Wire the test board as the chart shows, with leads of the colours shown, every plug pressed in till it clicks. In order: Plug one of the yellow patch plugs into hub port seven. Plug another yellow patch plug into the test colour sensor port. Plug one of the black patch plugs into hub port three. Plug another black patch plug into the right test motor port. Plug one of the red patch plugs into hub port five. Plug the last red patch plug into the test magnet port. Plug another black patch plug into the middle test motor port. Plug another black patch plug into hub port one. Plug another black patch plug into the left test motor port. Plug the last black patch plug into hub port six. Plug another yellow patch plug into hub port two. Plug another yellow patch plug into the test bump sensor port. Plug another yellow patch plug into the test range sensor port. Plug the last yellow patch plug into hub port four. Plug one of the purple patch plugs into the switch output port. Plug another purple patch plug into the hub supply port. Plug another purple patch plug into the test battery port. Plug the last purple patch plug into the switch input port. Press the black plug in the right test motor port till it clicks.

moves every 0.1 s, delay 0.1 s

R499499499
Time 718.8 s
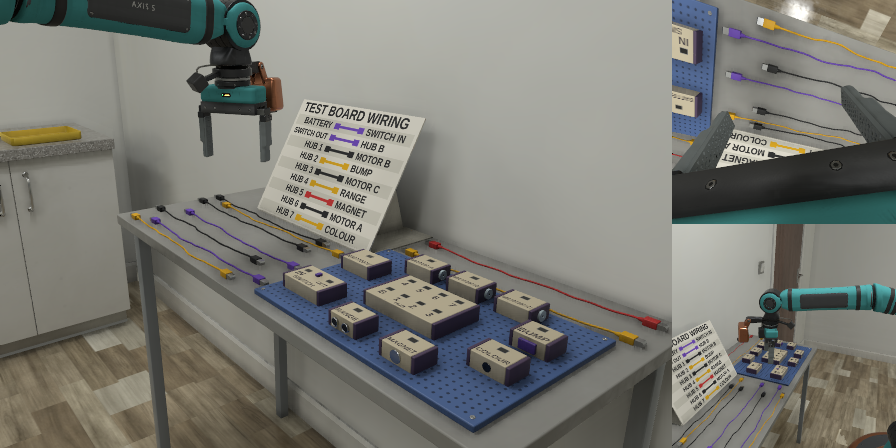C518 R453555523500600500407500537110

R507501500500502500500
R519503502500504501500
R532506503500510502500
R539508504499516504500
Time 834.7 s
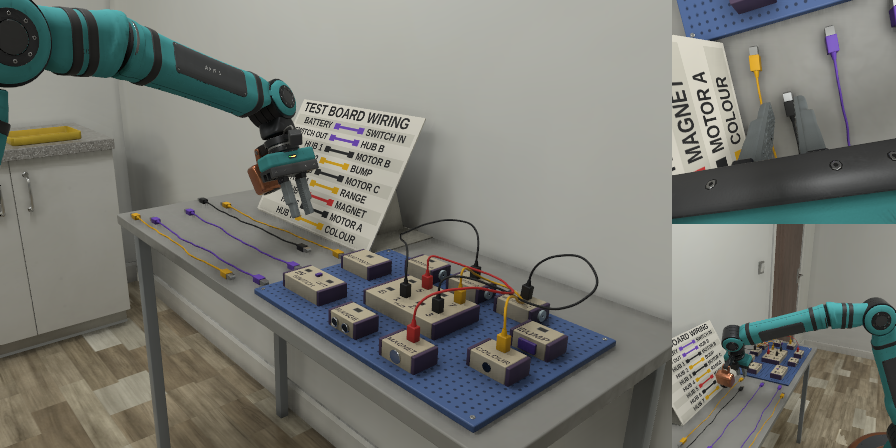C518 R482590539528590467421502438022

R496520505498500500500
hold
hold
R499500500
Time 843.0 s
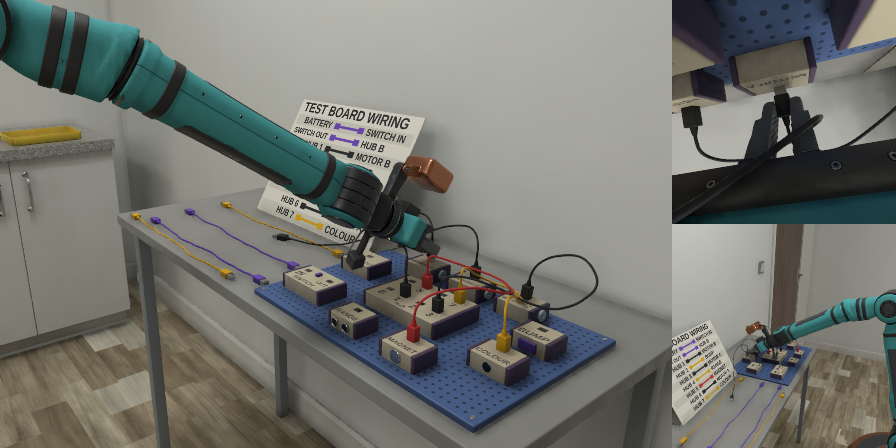C518 R542592503564557551438500578014

R499506499
R499509500
R500510500
R500510500
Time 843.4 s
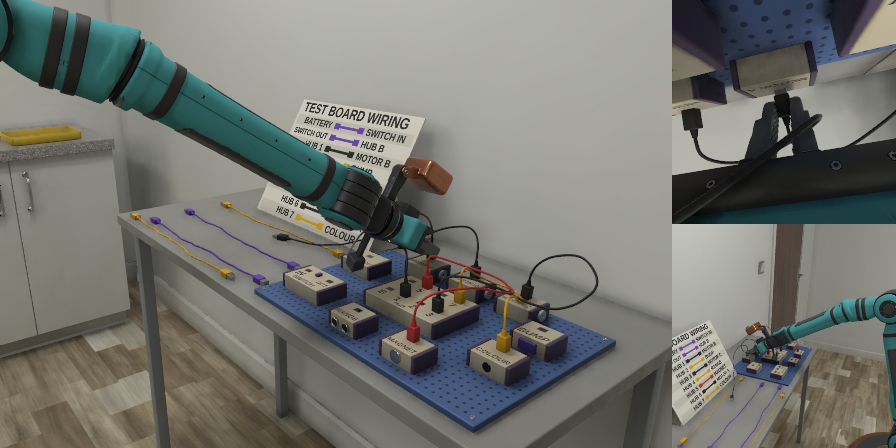C518 R542593503565557551438500578014

hold
R499504500
R499500499
hold
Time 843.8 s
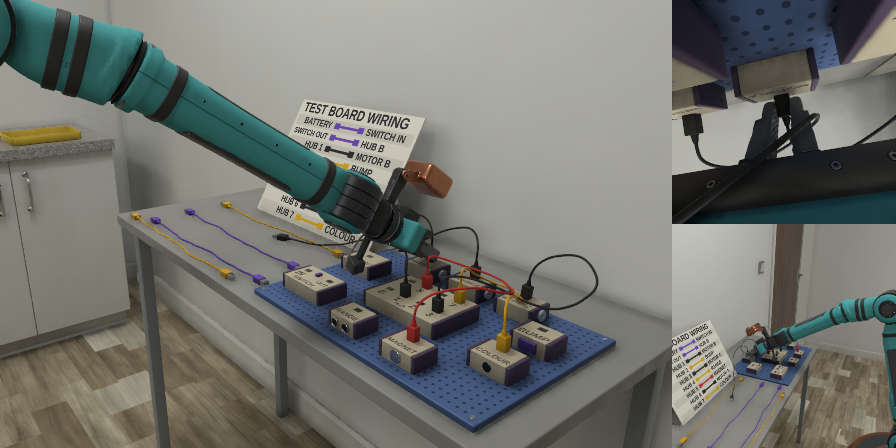C518 R542594503565557551438500578014

hold
hold
hold
R499500499500500500510
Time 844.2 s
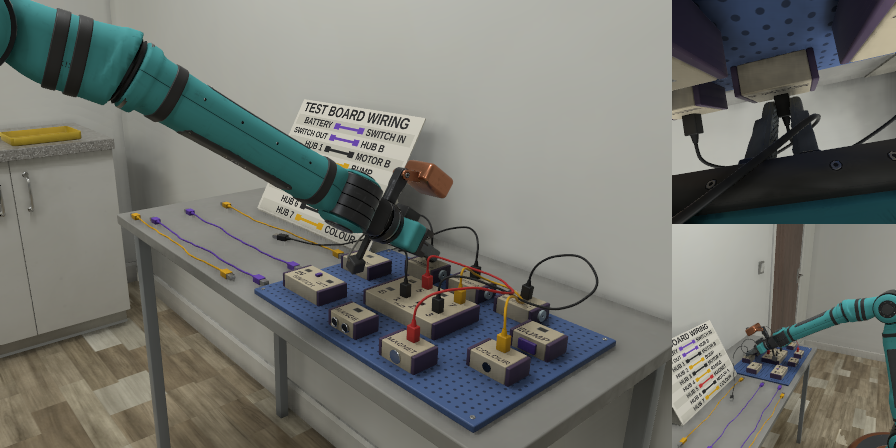C518 R542594503564557551438500578014

R499500499500500500508
hold
hold
R497496499
R492489494
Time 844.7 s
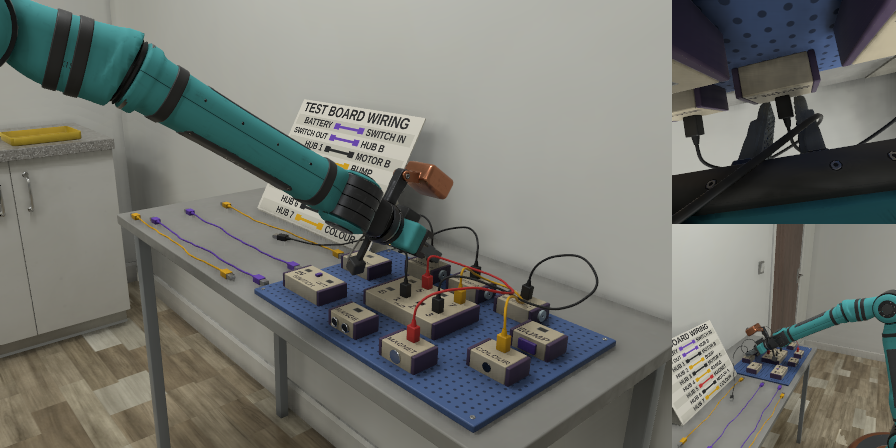C518 R542595503564557551438500578022

R484479489
R477466482500500502500
R471457479500499504500
R467454482499498509500
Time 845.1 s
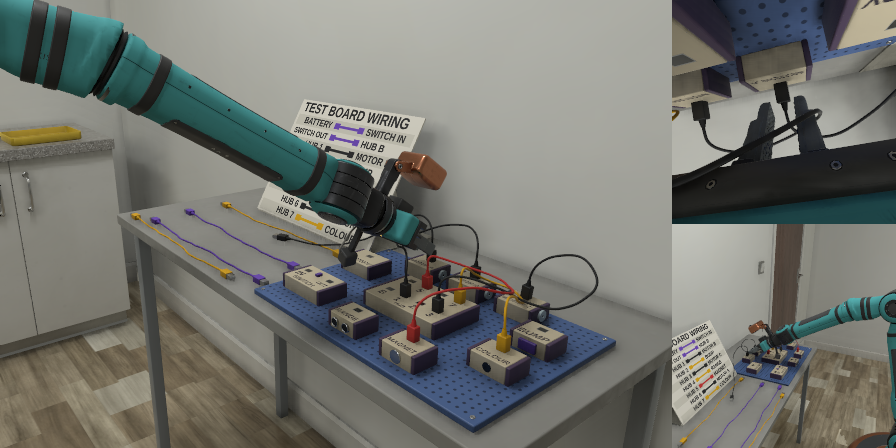C518 R538589500564558551438499578022

R463457488498497514500
R458464498496497518500
R454473510494498522500
R450483522493499524500
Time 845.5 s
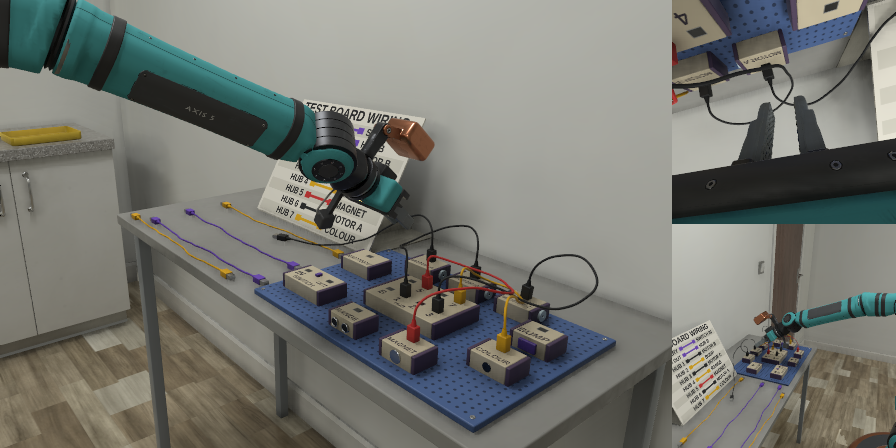C518 R526576497553567552436492576022

R449490531491500525500
R449495535491502525500
R450498537490505524500
R451498538490508523500
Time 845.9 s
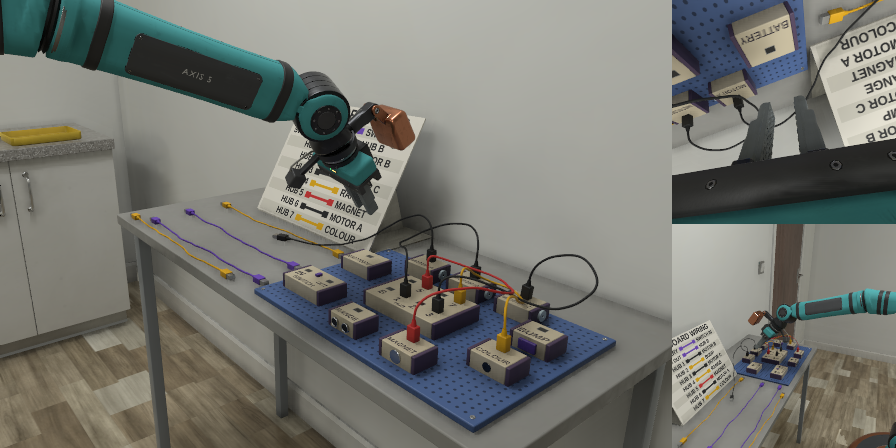C518 R511573506534583545440482578022

R452499538489510522500
R454499536490512521500
R457499534490514520500
R459499533491516519500
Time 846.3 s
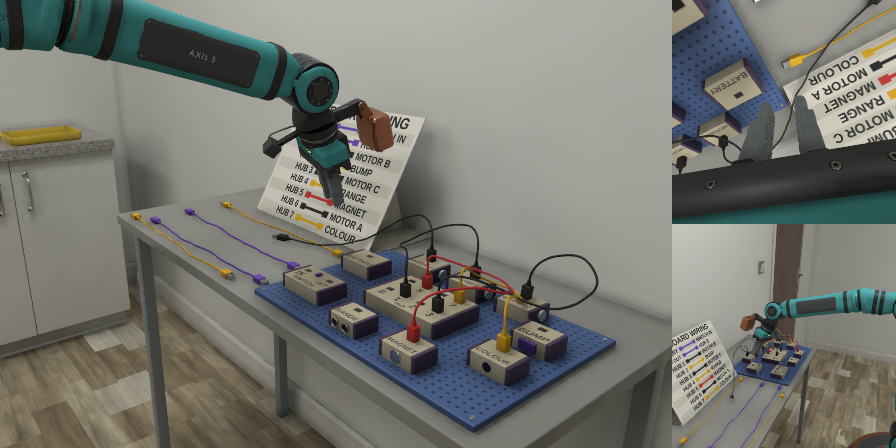C518 R497573517518593532454479586022

R461499531491517518500
R463499530492519518500
R465500528493519517500
R467502528493520516500
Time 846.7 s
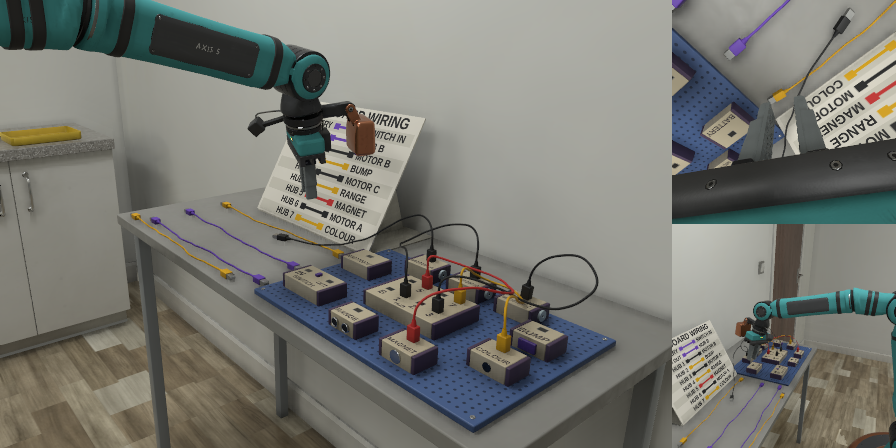C518 R484573528502598520479481596022

R470504527494520516500
R472508527494521515500
R476510526495521515500
R479514526496522515500
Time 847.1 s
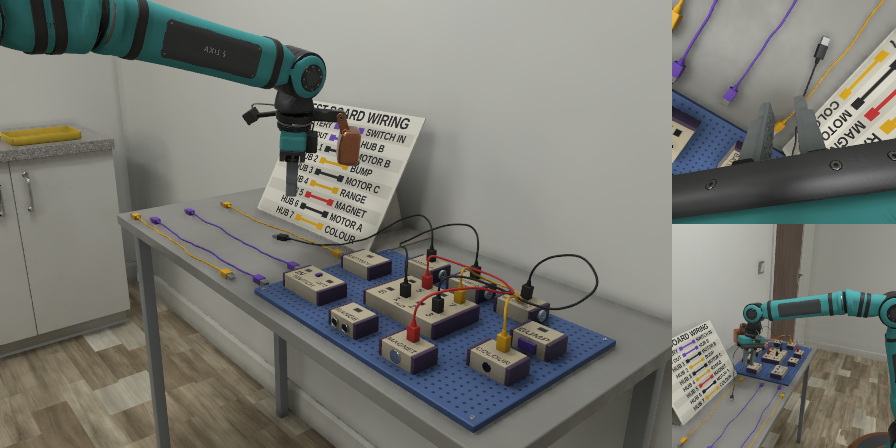C518 R476575535491598515501485599022

R482517525496522515500
R486520524497522514500
R489522523497522514500
R492526522498522514500
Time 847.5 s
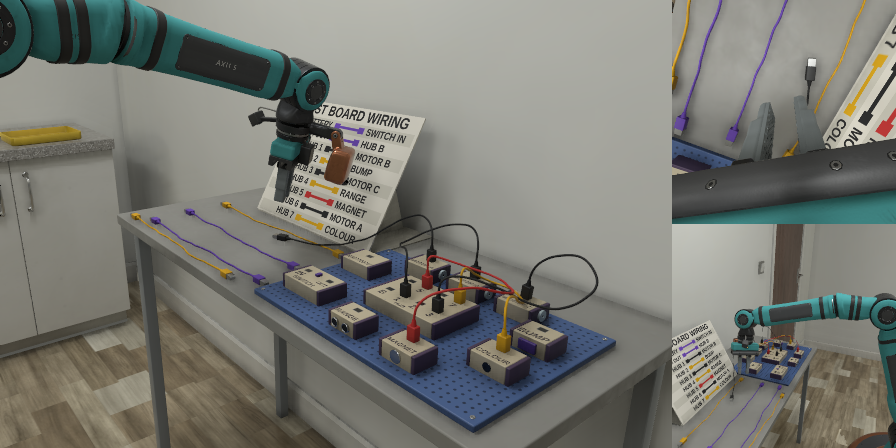C518 R471580543480597514526491596022

R496533523498521513500
R498537524499519512500
R500537523499513508500
R500531519500508505500
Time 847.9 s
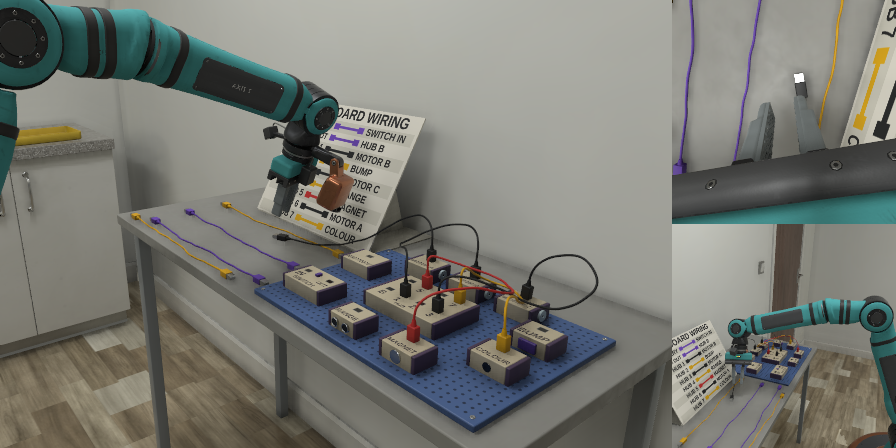C518 R470592552469593519549499587022

R500519512
hold
hold
hold
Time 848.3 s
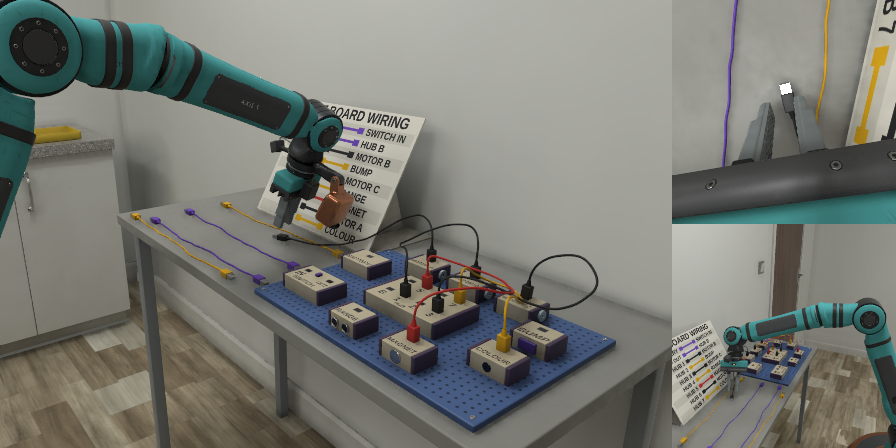C518 R470597555468593520552500585022

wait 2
R501507500500498500500
R503515501500497500500
R503520501
R502518501500498499500
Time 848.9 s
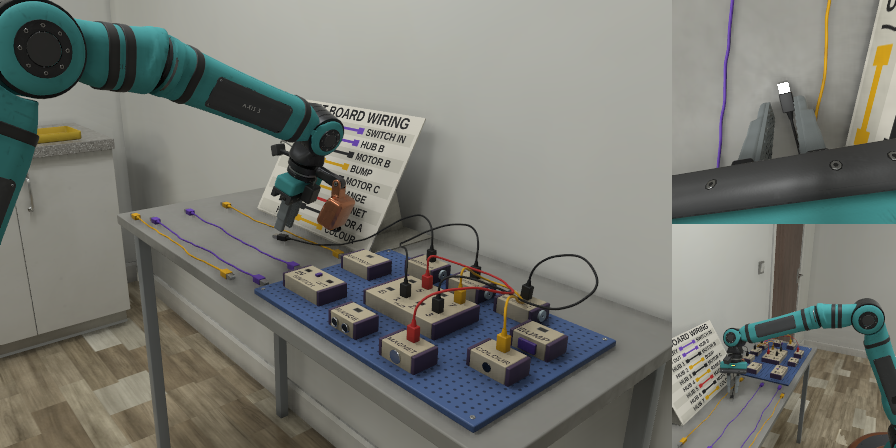C518 R471600555467593519550500586022

R500513500
R499509499
R499505500500500500500
hold
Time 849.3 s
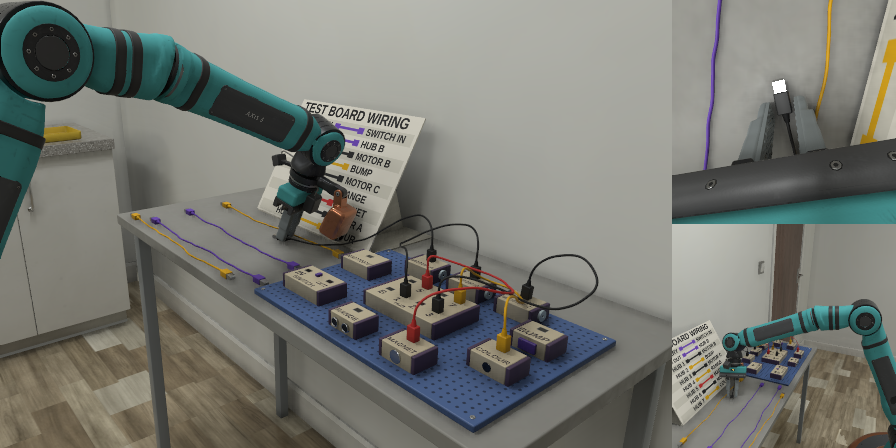C518 R472605555468593519549500587022

R499500500
R499499499500500500478
hold
hold
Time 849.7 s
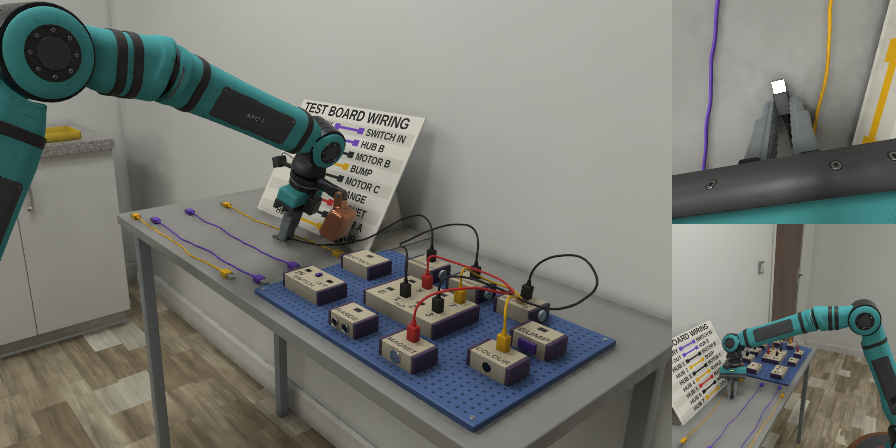C518 R472606555467593519549500587014

hold
R499496500
R499485499
R500471499500499499500
R503452496501495496500
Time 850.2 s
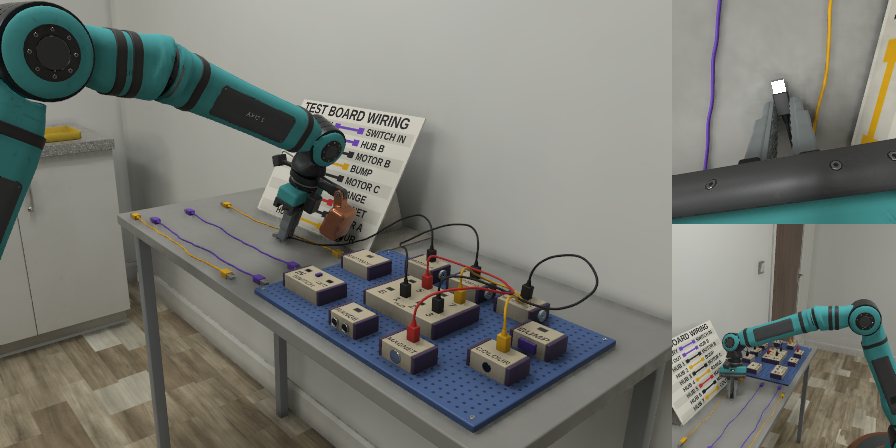C518 R472603555467593518549500587014

R507439494501490493500
R509435493501484490500
R509437493502481488500
R509443494502478487500
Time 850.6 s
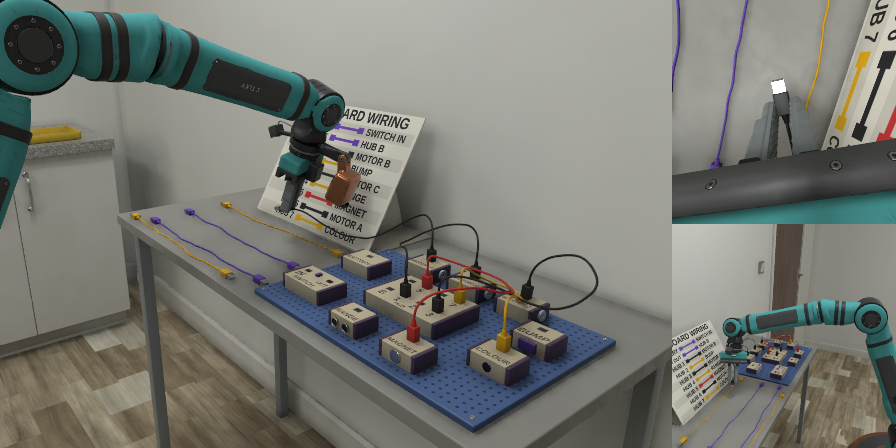C518 R474586554472595516539496592014

R509446493503478486500
R512450488504478485500
R516454482504478485500
R520461475505478485500
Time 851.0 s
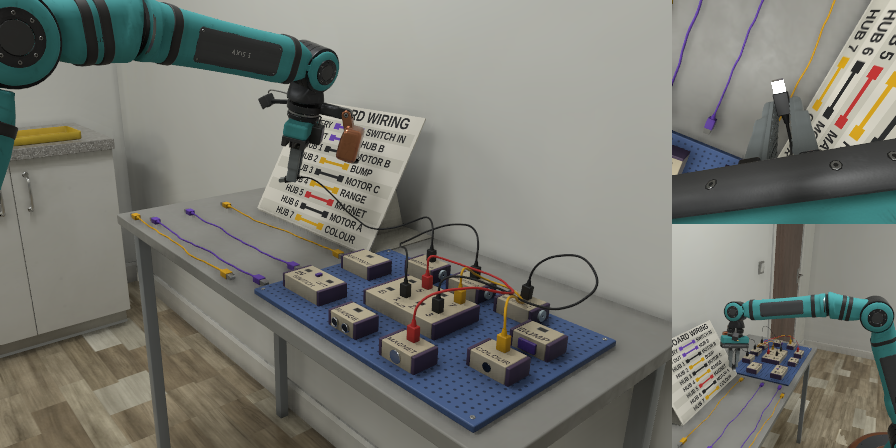C518 R477570551483598514515489598014

R524469468505478485500
R527479463506479485500
R529487459506479484500
R531491455507480483500
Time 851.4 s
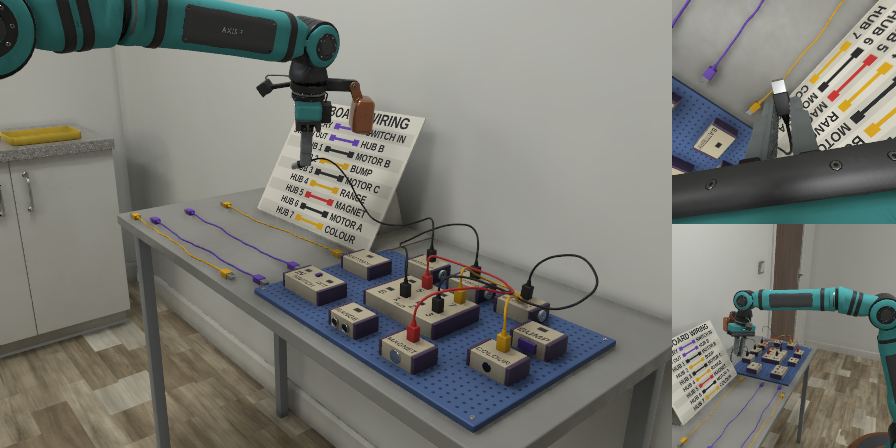C518 R485561541495598517489483598014

R531494453508480483500
R533494449509482482500
R534494446509483482500
R535494443510484481500
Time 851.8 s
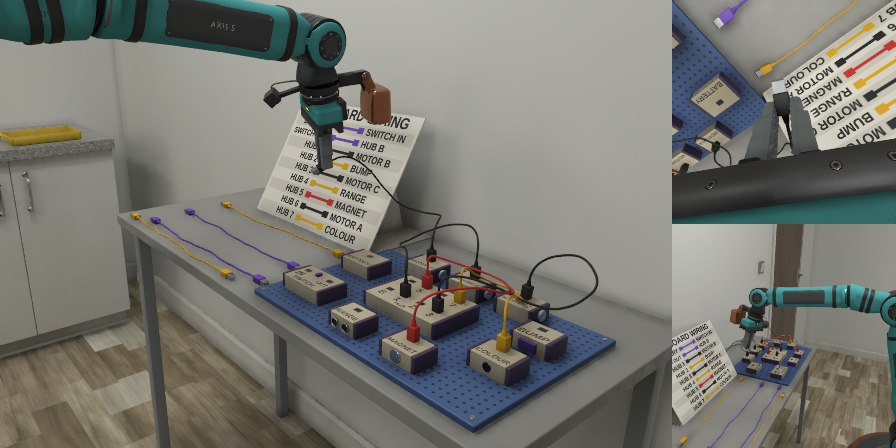C518 R497559525510596528462478590014

R537494441510485480500
R537494439510488479500
R538495437510490479500
R538495436509493479500
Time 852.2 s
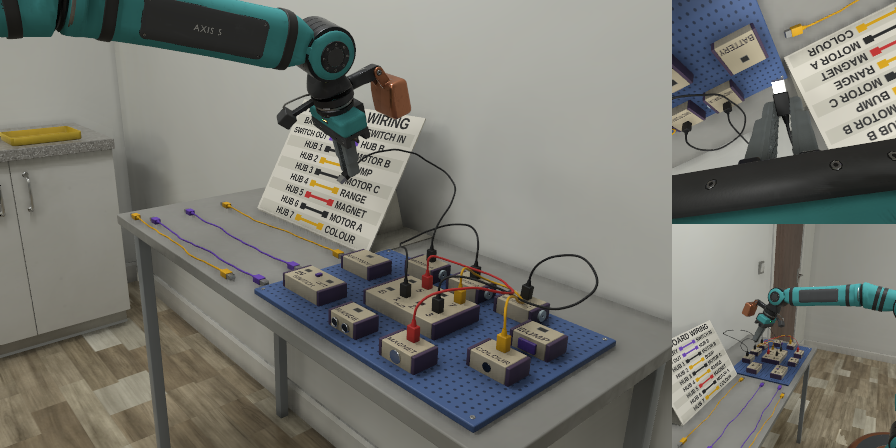C518 R507558509523589539446478582014

R538497436509495479500
R537502436508497479500
R536509437508499479500
R534521441507501479500
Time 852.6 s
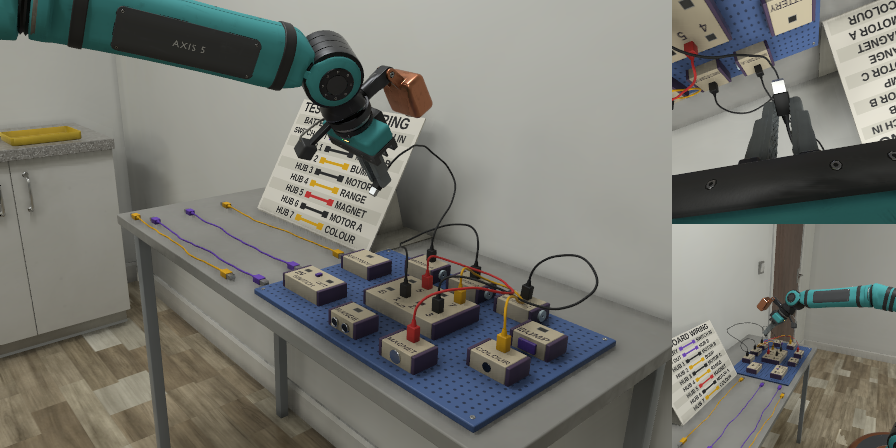C518 R521558486541576550436484576014

R532532446506503478500
R528540454505504479500
R526546461504504481500
R529550472502504485500
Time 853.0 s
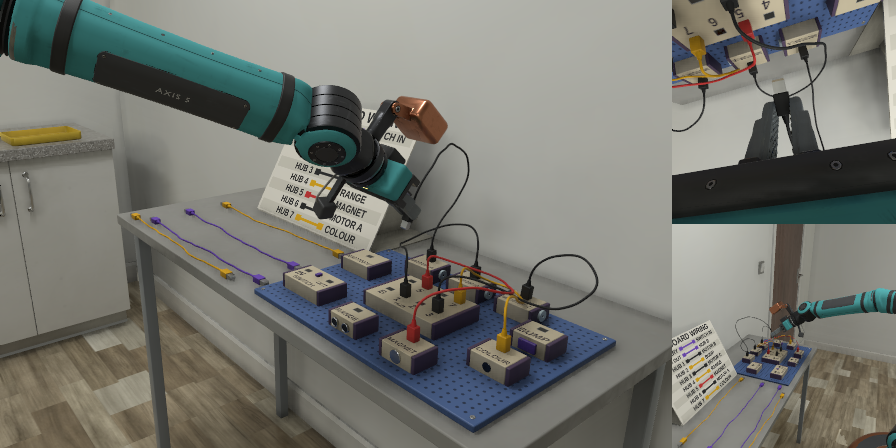C518 R529567473556563554436493576014

R535552483501503489500
R535549493500503493500
R529543500
R518530502
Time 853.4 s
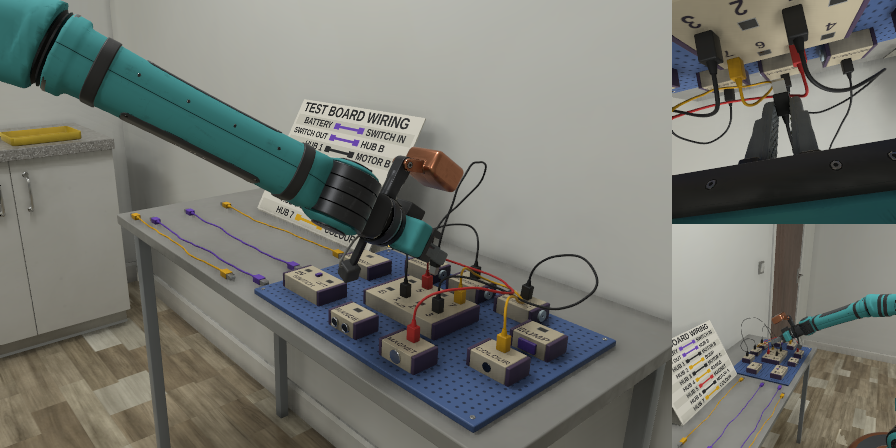C518 R540584467565555552438499578014

R508516502
R502505501500500499500
hold
hold
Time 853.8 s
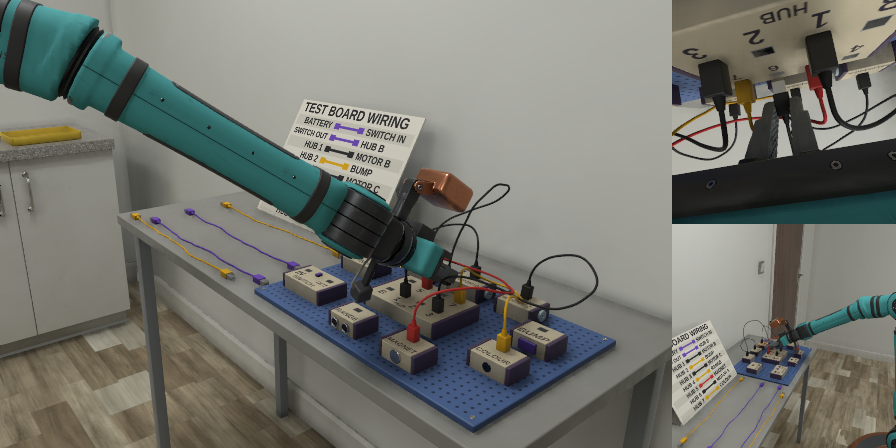C518 R543590468566555552438500579014

hold
hold
hold
hold
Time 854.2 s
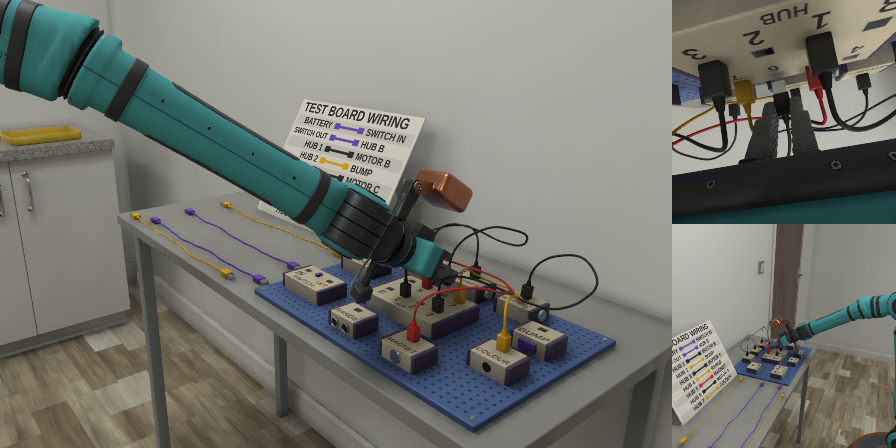C518 R543590468566555552438500578014

hold
hold
hold
hold
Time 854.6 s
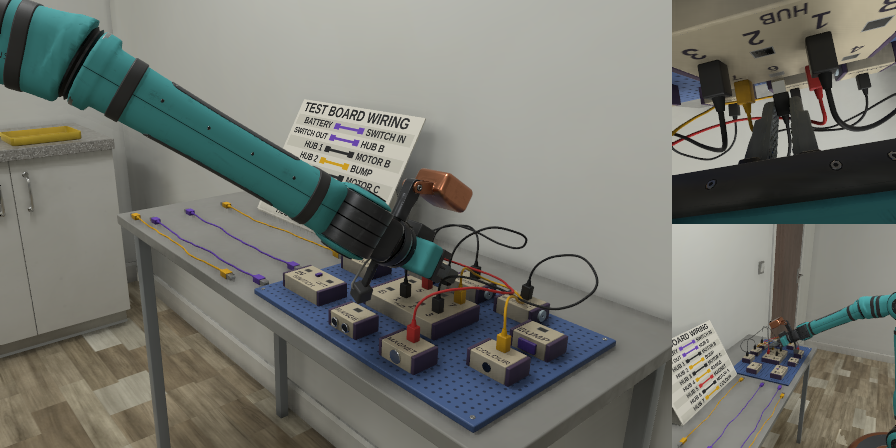C518 R543590468566555552438500578014

R499500499500500500506
R498501499
R498502499
R498502499
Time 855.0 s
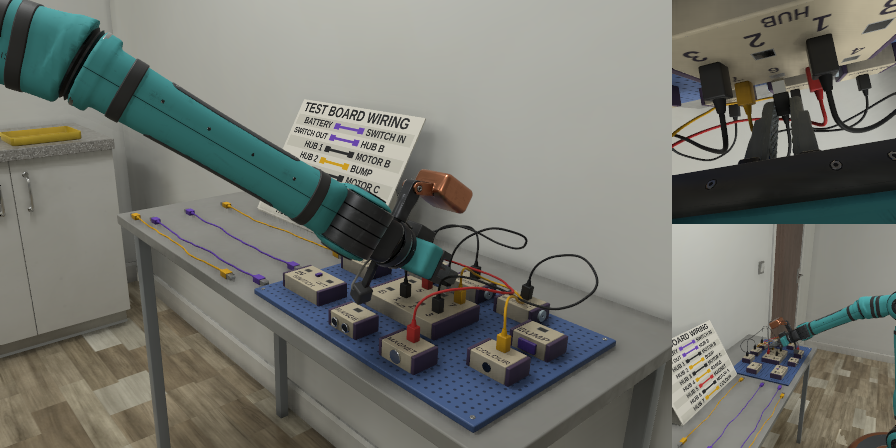C518 R543590468566555552438500578014

R498502499
R498502499
R496502498
R495501496
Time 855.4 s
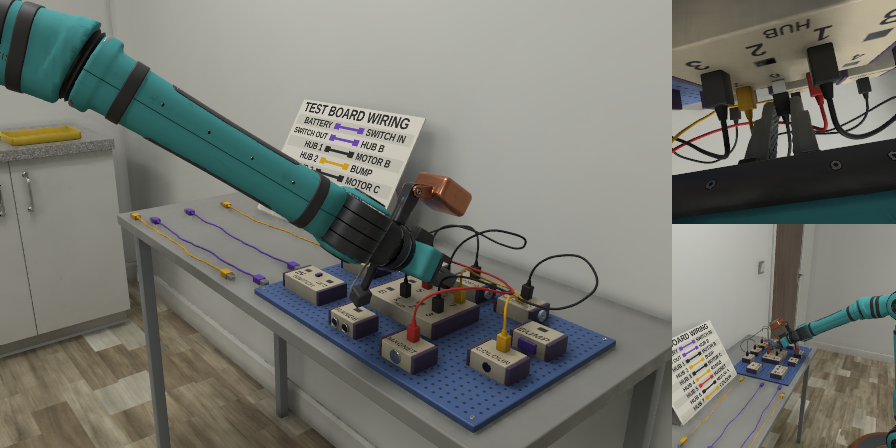C518 R543591468566555552438500578014

R493501495
R492501494500500500506
R494502495
R497502498499500501506
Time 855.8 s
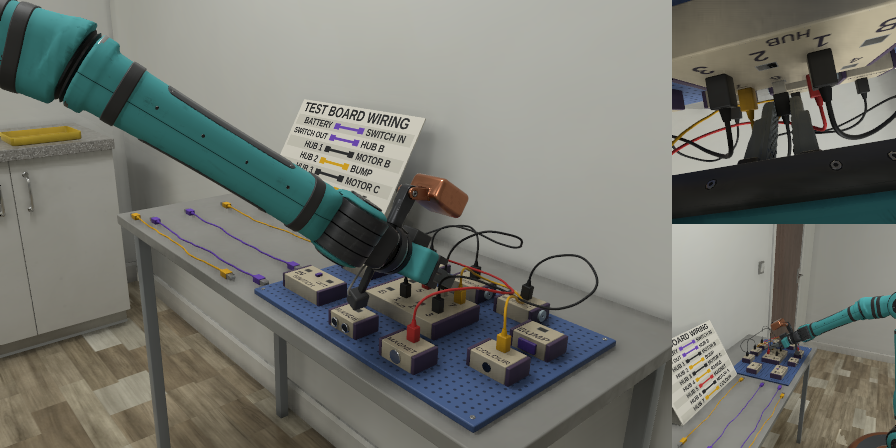C518 R542591467567553552438500579015

R499503500
R499503500
hold
R499502499
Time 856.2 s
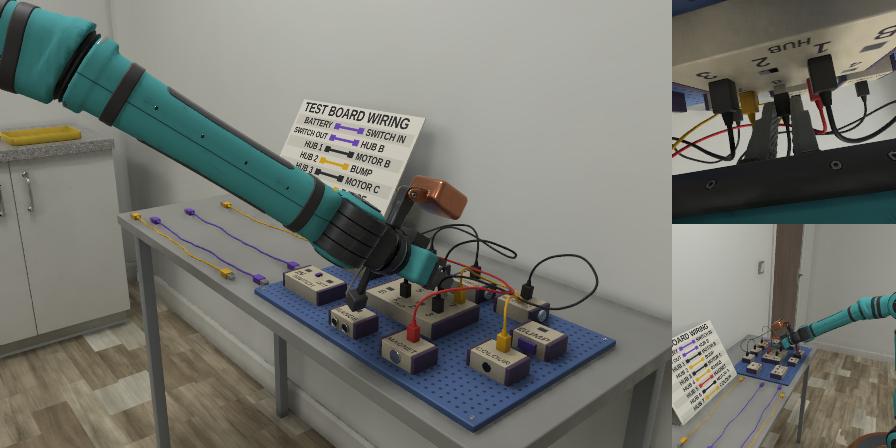C518 R542592467566554552438500579014

hold
hold
hold
hold
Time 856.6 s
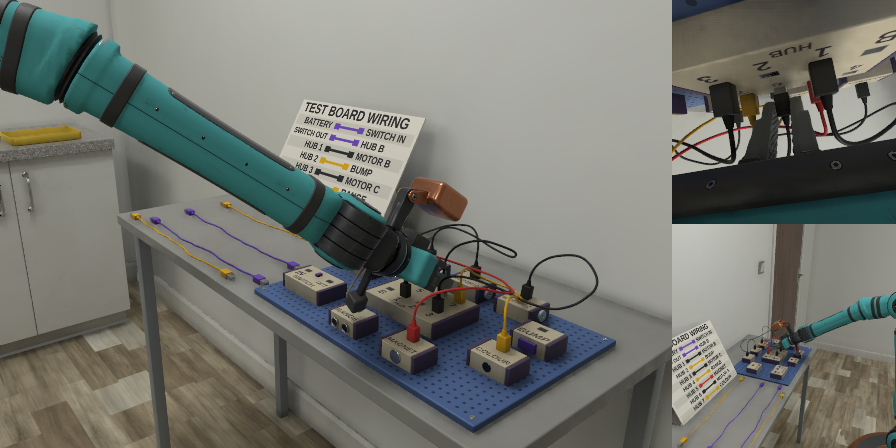C518 R542593466566554552438500578014

R499501499500500500490
R499504500
R500507500
R501510501
R501510501
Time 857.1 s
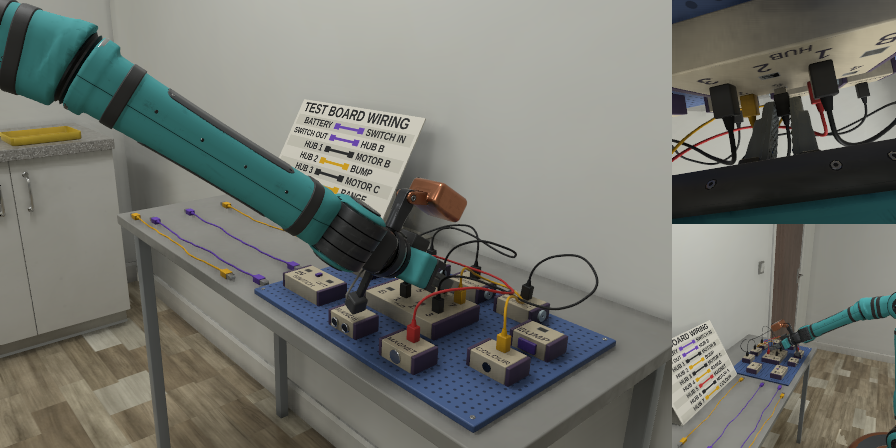C518 R542593466566554552438500579014

hold
R500505500
R499500500
R499499499
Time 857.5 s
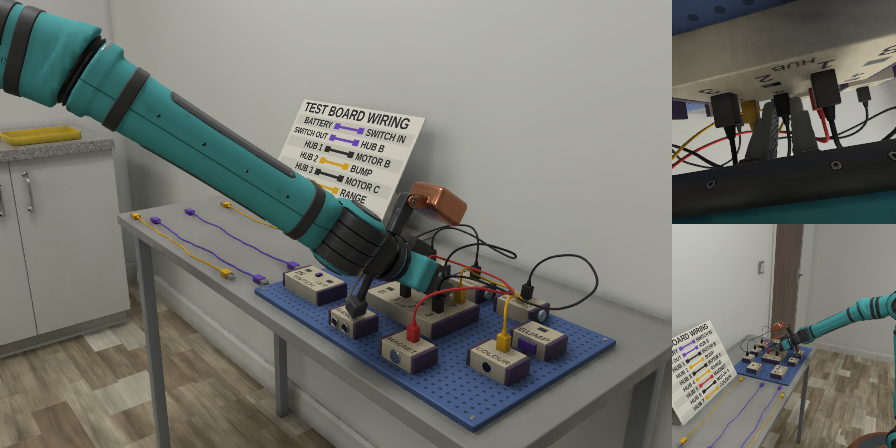C518 R542594467566554552438500578014

hold
hold
hold
R499499500500500500510
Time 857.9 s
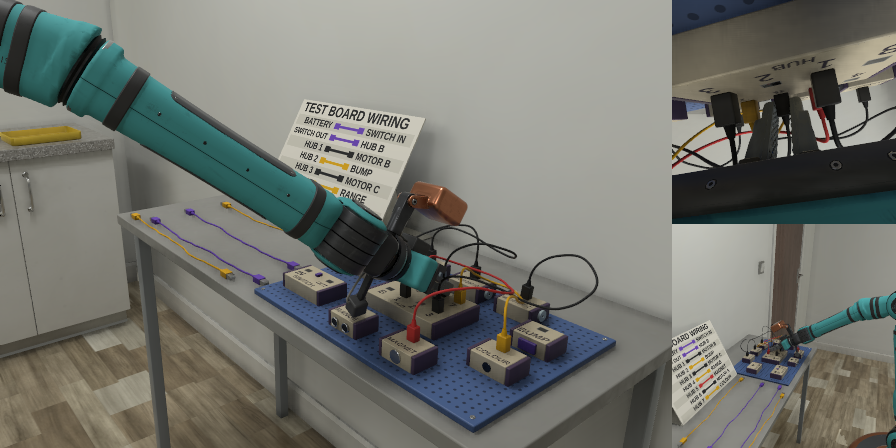C518 R542594467566554552438500578014

R499499500500500500508
hold
hold
R498496498
R493489494
